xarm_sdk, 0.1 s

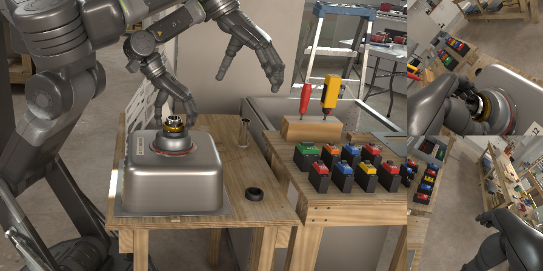R 530 -187 391, -1 0 -100, 100 0 -1, 96, tips 15 -12 123, 21 106 124, 4 106 125, -13 107 122, -28 104 102. L 316 -33 194, -1 0 -100, -99 -13 1, 60, tips 15 -9 125, 21 -84 126, 4 -84 126, -13 -85 122, -27 -86 109. Base. Camera 675 -995 623, -25 88 -41, 95 30 7
right.set_servo_cartesian([529.7, -186.8, 390.9, -179.7, 0.0, 90.0])
right.set_gripper_position(850)
right.move_thumb(14.9, -12.0, 123.1)
right.move_index(21.1, 105.6, 124.2)
right.move_middle(3.9, 106.3, 125.3)
right.move_ring(-12.5, 106.7, 121.6)
right.move_little(-28.2, 104.4, 102.2)
left.set_servo_cartesian([315.8, -33.1, 194.3, 179.6, 0.2, -82.7])
left.set_gripper_position(535)
left.move_thumb(15.4, -8.8, 124.7)
left.move_index(21.2, -84.1, 125.6)
left.move_middle(3.5, -84.4, 125.6)
left.move_ring(-12.6, -84.6, 121.5)
left.move_little(-27.4, -86.1, 109.5)
base.move(0.0, 0.0, 0.0)

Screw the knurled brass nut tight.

right.set_servo_cartesian([529.1, -187.7, 391.3, -179.7, 0.0, 90.0])
left.set_servo_cartesian([316.8, -34.4, 194.3, 179.9, -0.1, -72.2])
left.set_gripper_position(451)
left.move_thumb(15.4, -12.8, 124.7)
left.move_index(21.2, -80.1, 125.6)
left.move_middle(3.5, -79.4, 125.7)
left.move_ring(-12.6, -79.6, 121.5)
left.move_little(-27.4, -82.1, 109.5)
